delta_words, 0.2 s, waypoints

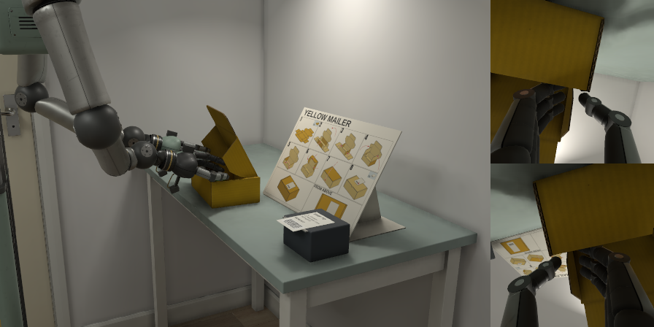R -73 422 1442, 89 31 34, -31 -15 94, 26, tips 0 -26 144, 23 17 146, 0 18 146, -23 19 147. L -143 424 1634, 88 33 34, -40 13 91, 20, tips 0 19 144, 23 -17 146, 0 -19 146, -23 -20 147. Base. Camera 526, 0 27 96, 100 0 0

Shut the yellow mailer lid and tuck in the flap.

R away 1 tipaway 0 close 1t500503500i500502500m500501500r500501500 L right 0 open 1t500501500i500499500m500500500r500500500 B500500500
